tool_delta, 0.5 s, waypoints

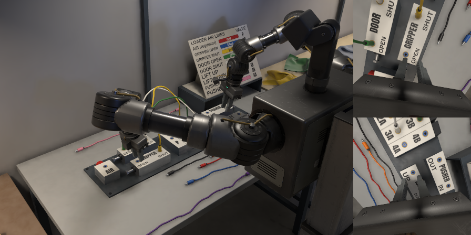R 228 870 1493, -18 98 -1, -44 -7 90, 26. L -149 904 1170, 12 98 17, 70 4 -71, 26. Base. Camera 1002, 0 53 85, 100 0 0

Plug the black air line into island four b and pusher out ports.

R377449494500437484500 L560562515500433508500 B500500500
